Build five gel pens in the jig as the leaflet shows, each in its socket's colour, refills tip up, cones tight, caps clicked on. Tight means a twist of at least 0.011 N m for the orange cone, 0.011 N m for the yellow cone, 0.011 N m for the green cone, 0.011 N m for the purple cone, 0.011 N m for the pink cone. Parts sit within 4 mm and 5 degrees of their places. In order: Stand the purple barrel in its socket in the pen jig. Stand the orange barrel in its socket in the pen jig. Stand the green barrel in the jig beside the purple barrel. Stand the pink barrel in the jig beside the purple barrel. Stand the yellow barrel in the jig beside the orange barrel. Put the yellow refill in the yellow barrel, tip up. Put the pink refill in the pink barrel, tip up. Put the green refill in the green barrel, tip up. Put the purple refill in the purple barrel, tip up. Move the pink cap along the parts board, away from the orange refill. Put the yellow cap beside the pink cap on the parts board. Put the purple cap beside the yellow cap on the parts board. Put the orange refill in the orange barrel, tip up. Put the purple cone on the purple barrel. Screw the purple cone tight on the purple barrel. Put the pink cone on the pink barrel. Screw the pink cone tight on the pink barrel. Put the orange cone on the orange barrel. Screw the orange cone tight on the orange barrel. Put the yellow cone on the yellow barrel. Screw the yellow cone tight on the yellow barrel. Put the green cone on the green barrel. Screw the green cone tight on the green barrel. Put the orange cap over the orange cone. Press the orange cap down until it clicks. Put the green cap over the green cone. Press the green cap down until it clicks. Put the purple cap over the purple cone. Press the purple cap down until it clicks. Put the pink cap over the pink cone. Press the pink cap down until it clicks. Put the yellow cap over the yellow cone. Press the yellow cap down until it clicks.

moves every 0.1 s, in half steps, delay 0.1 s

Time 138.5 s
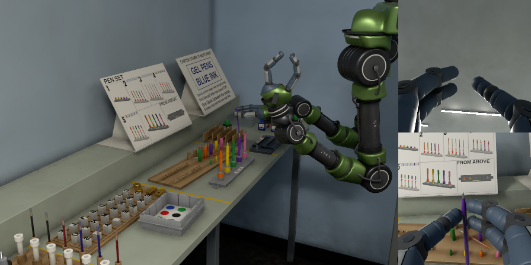C517 R541622685411514545544496590003t500489646i512510646m488509647e670655698 L566554586519402488405479521016t500517645i512484646m488484647e646654606

R524530491512500522500
R520550492509500519500
R512570495
R506580497
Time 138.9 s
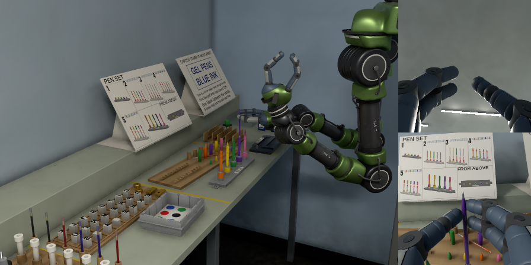C517 R544626683411501545545496589003t500489646i512510646m488509647e677656701 L566554586519402488405479521016t500517645i512484646m488484647e646654606

R504578499
R503570500
R503546500
hold
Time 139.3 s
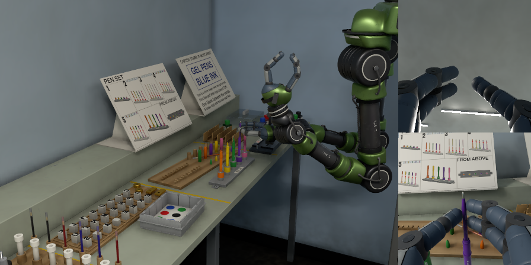C517 R544637683411499545545496589003t500489646i512510646m488509647e682655702 L566554586519402488405479521016t500517645i512484646m488484647e646654606

hold
hold
hold
Ri500499500m500499500 L478506509507514490500t500502500i500498500m500498500
Rt500500499i500499500m500499500 L450512519516526479500
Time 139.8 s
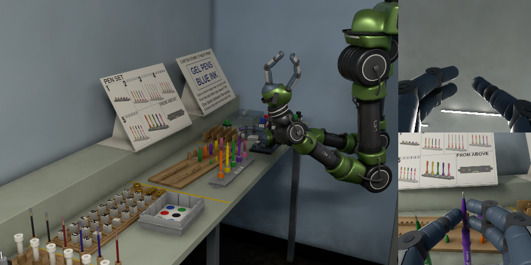C517 R544642683411499545545496589003t500489646i512510646m488509647e682655702 L566554586519402488405479521016t500517645i512484646m488484647e646654606

Rt500498500i500502500m500502500 L407516529527542467500
R504496499t500497500i500503500m500503500 L377514534533548462500
R519490491t500496501i500505500m500505500 L350508537537550458500
R536480483t500495500m500505500 L340504538537548458500
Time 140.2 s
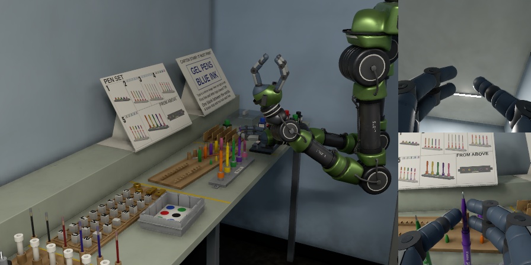C517 R544641683411499545545496589006t500488646i512511647m488511647e682655702 L553556589501403474408489538020t500519645i512482646m488482647e644654603

R546452477t500497500i500502500 L334500541537546458500
R548424481504502502500 L335498545539542459500
R532404506524508500500 L335498551542538457500
R512404540551516497500 L338500557544536457500
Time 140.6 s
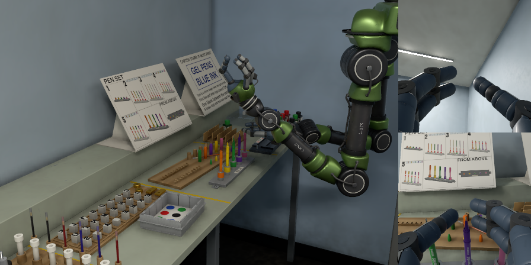C517 R550635680411499545545496589014t500484646i512515647m488515647e685655704 L524557595470415458420499560020t500519645i512482646m488482647e625655602

R487416577580524492500 L339502564546534455500
R469432602602528487500 L343504571546534452500
R454444615620528480500 L351508583546532450500
R447454617630526470500 L360512593546532447500
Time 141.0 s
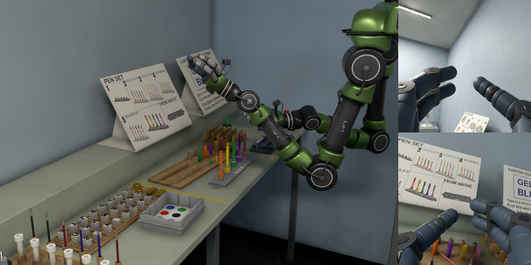C517 R550620690416483552554462575014t500484646i512515647m488515647e681655702 L496558605442438447433499574020t500519645i512482646m488482647e602651608

R443464615632520460500 L372520609546532444500
R443474612631514450500 L384526620544532441500
R441488611627508440500 L404536632541532438500
R444500611622502432500 L423544641537530436500
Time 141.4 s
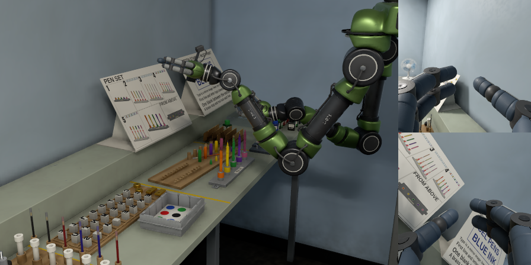C517 R540613709416463540547414519014t500484646i512515647m488515647e673655700 L472562622418474448447497585020t500519645i512482646m488482647e582641618

R451516613617496423500 L444554649531530436500
R460530616611490414500 L464560653525530436500
R475544618605482407500 L483568654521530437500
R491554620596474401500 L502570653517530438500
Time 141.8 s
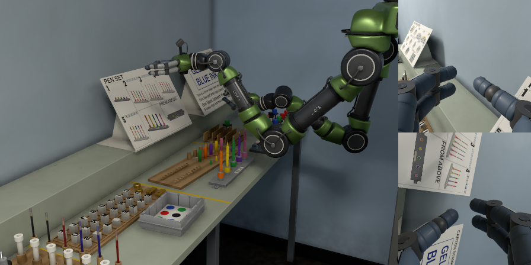C517 R531615728403481518508411454014t500484646i512515647m488516647e660654702 L460572647409515462461497592020t500519645i512482646m488482647e570630629

R512562619588466395500 L520576650510530440500
R530562619580460392500 L533580646505532441500
R550560614570452387500 L548584641504532442500
R566552608562446387500 L558586634502532443500
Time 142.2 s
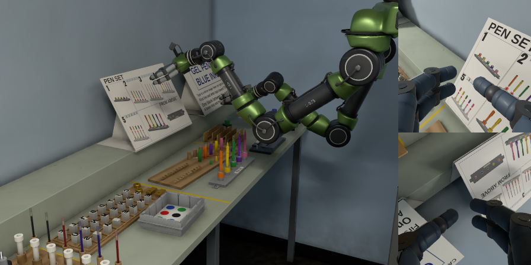C517 R530626748406534504479453414014t500484646i512515647m488516647e646650710 L462586673415549479477501597020t500519645i512482646m488482647e565621638

R581540600552440385500 L571588625498532445500
R589526592545434386500 L580590620497534446500
R589510579534434392500 L590590613495534447500
R581496564525438403500 L599592605494534449500
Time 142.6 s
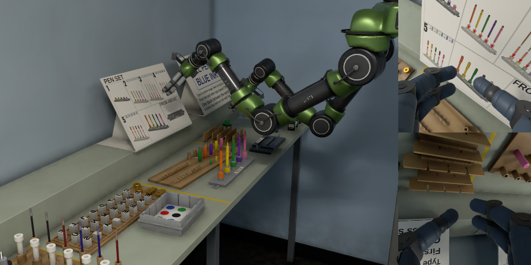C517 R543636765447585498494494400014t500484646i512515647m488516647e633642721 L473602696433574493497506600020t500519645i512482646m488482647e565616645

R563488545516448423500 L608594597492536450500
R547486530509462445500 L614592588491536451500
R528490515506476468500 L620592580491536451500
L624592573491536451500
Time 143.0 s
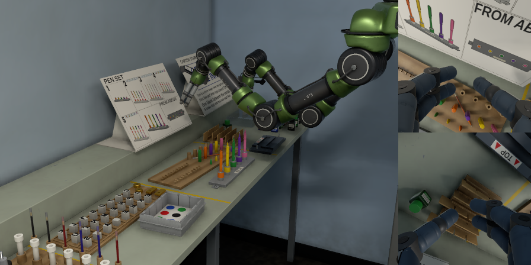C517 R555636774490599499523501403014t500484646i512515647m488516647e624634728 L488616711453588500516508598020t500519645i512482646m488482647e568614650

L630592565491536451500
R501498499 L631592557492536453500
L623594545493532457500
L603594533494528464500
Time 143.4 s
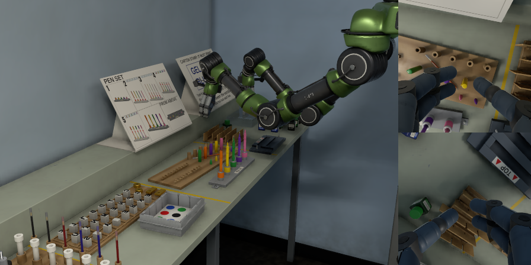C517 R558635776500600500531500405014t500484646i512515647m488516647e623633728 L510633724479598502539507592020t500519645i512482646m488482647e572615655

L570588520497518476500
L536574507
L514548501
L503524497
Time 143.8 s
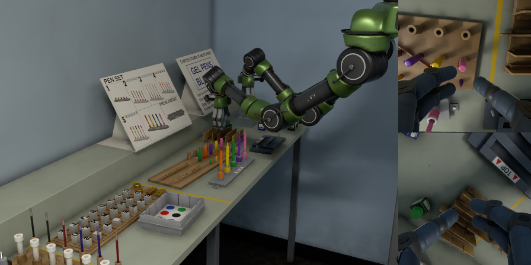C517 R558635776500600500531500405014t500484646i512515647m488516647e623633728 L527650730499600500553501585020t500519645i512482646m488482647e576618656

hold
hold
hold
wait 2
L500498497
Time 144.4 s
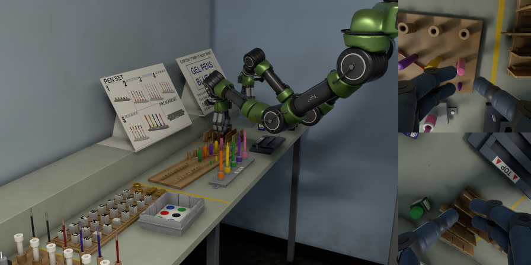C517 R557635776500600500531500405014t500484646i512515647m488516647e623633728 L527653730500600500553500585020t500519645i512482646m488482647e577619655

R502498496 L499496496
hold
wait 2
L502522496
L503544494
